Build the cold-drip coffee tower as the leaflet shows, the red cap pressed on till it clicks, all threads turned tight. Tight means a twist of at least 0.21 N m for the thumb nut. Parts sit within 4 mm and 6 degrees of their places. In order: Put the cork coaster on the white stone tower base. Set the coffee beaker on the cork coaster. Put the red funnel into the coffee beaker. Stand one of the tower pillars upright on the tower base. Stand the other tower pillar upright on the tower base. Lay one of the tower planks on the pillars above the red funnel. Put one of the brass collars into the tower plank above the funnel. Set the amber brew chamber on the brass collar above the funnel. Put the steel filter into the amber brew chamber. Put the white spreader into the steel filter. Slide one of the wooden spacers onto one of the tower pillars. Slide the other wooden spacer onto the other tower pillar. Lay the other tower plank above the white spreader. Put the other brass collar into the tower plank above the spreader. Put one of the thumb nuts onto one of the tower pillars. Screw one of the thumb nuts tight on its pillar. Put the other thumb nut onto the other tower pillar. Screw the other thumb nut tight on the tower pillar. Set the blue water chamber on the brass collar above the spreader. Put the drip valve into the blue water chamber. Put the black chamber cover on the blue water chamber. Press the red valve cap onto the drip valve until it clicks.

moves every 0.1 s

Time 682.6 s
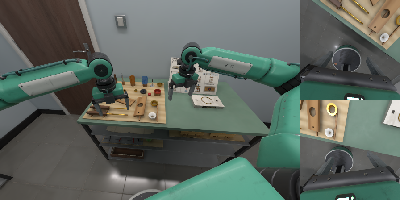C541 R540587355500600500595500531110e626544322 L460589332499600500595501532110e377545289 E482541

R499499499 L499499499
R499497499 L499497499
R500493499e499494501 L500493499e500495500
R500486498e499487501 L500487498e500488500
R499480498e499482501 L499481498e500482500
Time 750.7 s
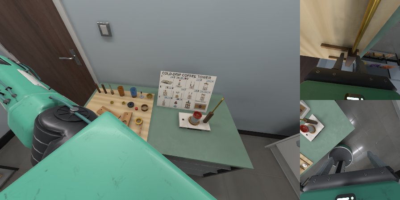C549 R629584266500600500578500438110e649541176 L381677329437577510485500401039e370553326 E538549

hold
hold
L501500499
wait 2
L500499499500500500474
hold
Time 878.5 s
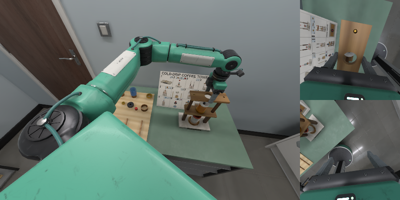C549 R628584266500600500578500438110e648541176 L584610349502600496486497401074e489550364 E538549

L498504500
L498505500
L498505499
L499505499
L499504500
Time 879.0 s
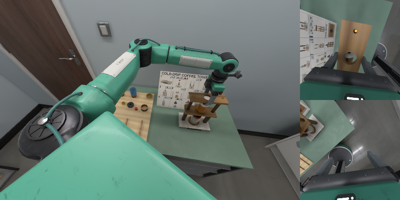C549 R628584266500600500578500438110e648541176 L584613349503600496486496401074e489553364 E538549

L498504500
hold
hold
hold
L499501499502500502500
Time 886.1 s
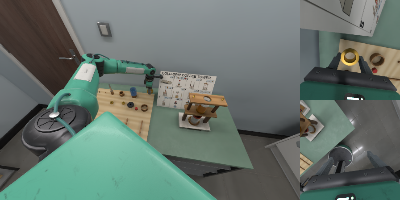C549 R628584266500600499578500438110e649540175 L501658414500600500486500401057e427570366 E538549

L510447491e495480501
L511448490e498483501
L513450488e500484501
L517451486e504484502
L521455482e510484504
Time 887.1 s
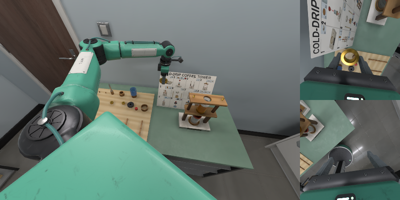C549 R628584266500600500578500438110e649541175 L527616394500600500487500401057e434554369 E538549

Re501501502 L539482468e534490504
L538482469e535492504
L539482468e536492502
L539481469
L539482469
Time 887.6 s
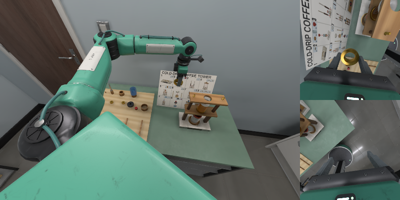C549 R628583266500600500578500438110e648540176 L548605377500600500487500401057e451548371 E538549

L539480469
L539482468500501500500
L538483469e543489494
L539488469
L539496469
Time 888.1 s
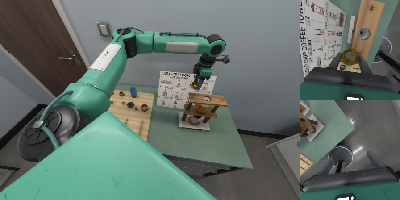C549 R628584266500600500578500438110e648541176 L570599361500600500486500401057e473544368 E538549

L538506469
L535510472e541504488
L527511478
L517507486
L507503493
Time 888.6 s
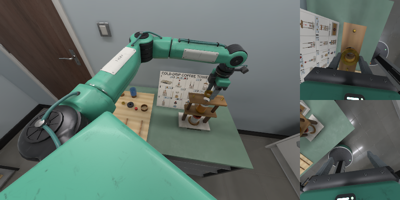C549 R628584266499600500578500438110e648541176 L585604349500600500486500401057e490546363 E538549

hold
hold
hold
hold
hold
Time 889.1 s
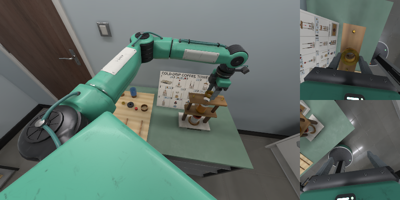C549 R628584266500600500578500438110e648541176 L585604349500600500486500401057e491546363 E538549

hold
L497499500
hold
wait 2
L498500500
L498502500
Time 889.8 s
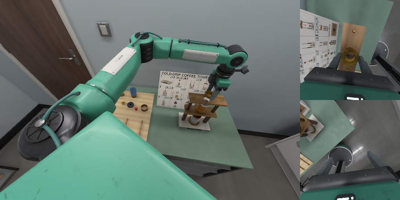C549 R628584266500600500578500438110e648541176 L584604349500600500486500401057e491546363 E538549

L498504500
L498504500
L498504500
L497504500
L497505500
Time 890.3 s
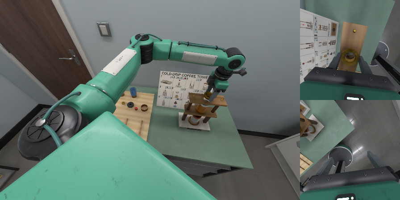C549 R628584266500600500578500438110e648541176 L584607349500600500486500401057e490548363 E538549

L498505500
L499504500
L499504499
L498504499
L498505500
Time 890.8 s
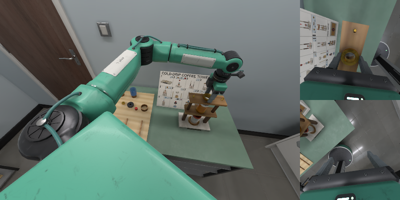C549 R628584266500600500578500438110e648541176 L584610349500600500486500401057e490550363 E538549

L498505500
L498504500
hold
hold
L499499500
hold
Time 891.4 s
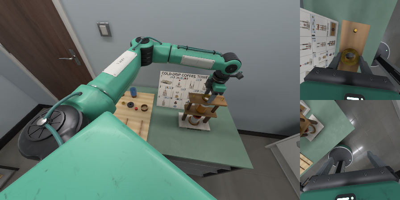C549 R628584266500600500578500438110e648541176 L584612349500600500486500401057e491551364 E538549

hold
hold
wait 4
L498499500500500500514
hold
hold
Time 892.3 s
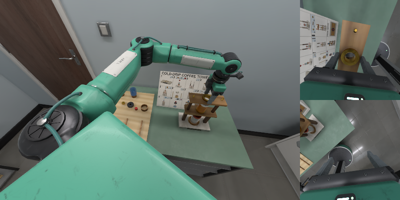C549 R628584266500600500578500438110e648541176 L584612349500600500486500401071e491551364 E538549

hold
L499498499
L498491499
L497483500500500500495
L489478503
L479477506500500500496
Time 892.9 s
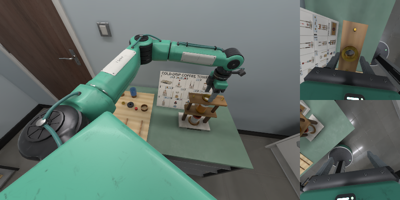C549 R628584266499600500578500438110e648541176 L582606349500600500486500401066e489548364 E538549

L465483510
L454492513500500500495e458496512
L450498515e454498511
L452500514500500500495e454502509
L454509513e456507507
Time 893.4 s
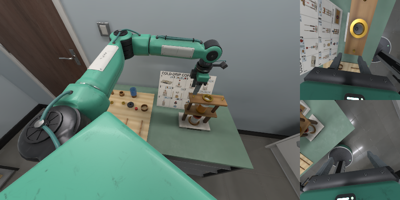C549 R628584266500600500578500438110e648541175 L561602357501600501486501401052e467546370 E538549

L456518512e460509504
L456524513
L455525514
L455524514
L454525513
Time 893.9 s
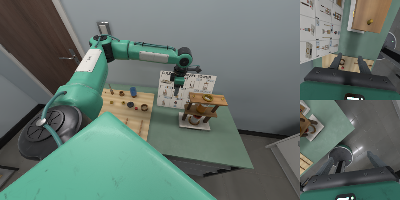C549 R628583266500600500578500438110e648541176 L537613364500600501486501401052e443552370 E538549

L454525513e458510494
L455525513e459508492
L454526513e459507490
L454526513
L455524514
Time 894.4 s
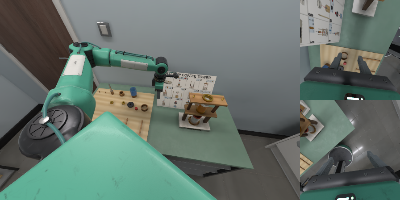C549 R628584266500600500578500438110e649541176 L513628372500600501486501401052e420557365 E538549

L455524513
L455525513
L455525513
L455525514
L455525514
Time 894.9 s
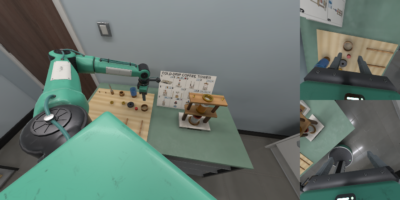C549 R628584266500600500578500438110e649541176 L489642380500600500486500401052e401561356 E538549

L456524513
L455525513
L456525513
L455525514
L455524514
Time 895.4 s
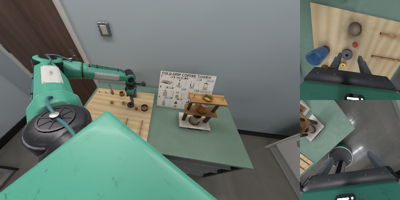C549 R628584266500600500578500438110e649541176 L465656387500600500486500401052e389562347 E538549

L455524514
L457524513
L459523512
L467518509
L477512506
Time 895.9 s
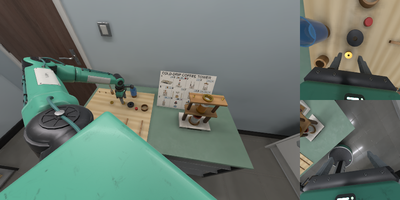C549 R629584266500600500578500438110e649541176 L443669394500600500485500401052e384562342 E538549

L488505503
hold
hold
L501498499500499500500
hold
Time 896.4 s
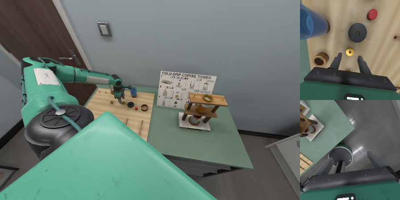C549 R628584266500600500578500438110e649541176 L440670395500600500486500401052e383562342 E538549

L500500499
L501507499e506499507
L503515499e510502509
L503518500
L500519498
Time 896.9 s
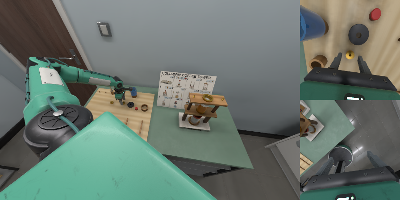C549 R628584266500600500578500438110e649541176 L441676395500600500486500401052e386563345 E538549

L500510499
L499503499
L500499499
hold
hold
hold
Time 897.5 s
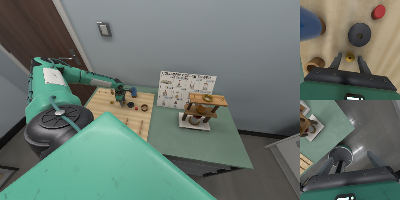C549 R628584266500600500578500438110e649541176 L441679395500600500486500401052e388564346 E538549

hold
L501498499
hold
L501499499
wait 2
L500499499500500500472
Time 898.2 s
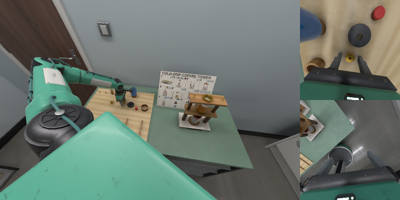C549 R628584266500600500578500438110e649541176 L441679395500600500486500401052e388564346 E538549

hold
hold
hold
hold
L500498499501500500494
hold
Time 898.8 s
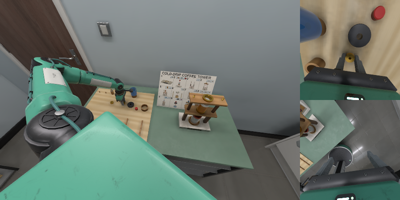C549 R628584266500600499578500438110e649541176 L441679395500600500486500401029e388564346 E538549

hold
hold
L500490499
L501481499
L505478497500498500500
L510481495500496500500
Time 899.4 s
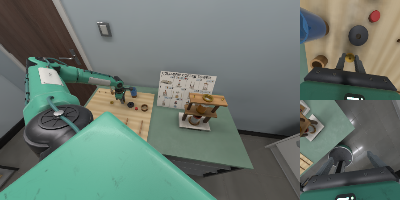C549 R628584266500600499578500438110e649541176 L442673395500600500487500401029e385563344 E538549

L521482493500492500500
L533480491499488500500
L541477488499485500500
L543474487500484500500
L543472486500484500500
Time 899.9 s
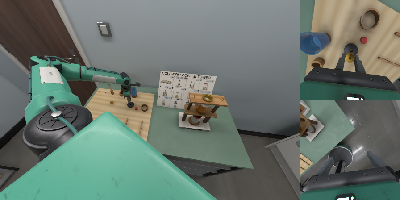C549 R628584266500600499578500438110e649541176 L459662390500600500510500401029e388562347 E538549

L544471486500484500500e518497515
L544471486500484500500e520496516
L545471487499484500500e524496518
L544473487499483500500e524498517
L543472487500483500500
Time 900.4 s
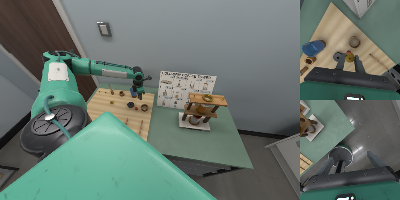C549 R628584266500600499578500438110e649541176 L483647384499600500539500408029e399561355 E538549

L544472486500484500500
L544472487500484500500
L544472487500483500500
L543472487500484499500e536493516
L544472487500484499500e537492515
